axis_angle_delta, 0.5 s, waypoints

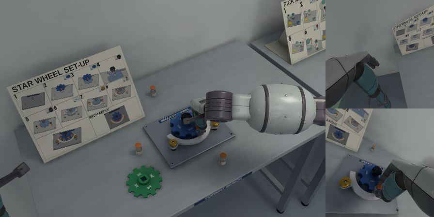R 693 -501 63, 0 -1 -100, 79 -61 0, 5, tips 22 40 153, 24 76 155, 9 56 78. L 778 144 314, 0 1 -100, -100 -1 0, 119, tips 22 14 152, 30 -130 154, 6 -130 154. Camera 267 107 946, 49 -49 -72, -75 -66 -6

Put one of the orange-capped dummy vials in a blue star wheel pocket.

right position: 0.0 0.1 0.2; rotation: -0.61 -0.79 0.03 0.6; gripper: 0.7; thumb: 0.0 -0.1 0.0; index: 0.0 0.1 0.0; middle: 0.0 -0.1 0.1
left position: 0.0 0.0 0.0; rotation: -0.68 0.18 -0.71 0.6
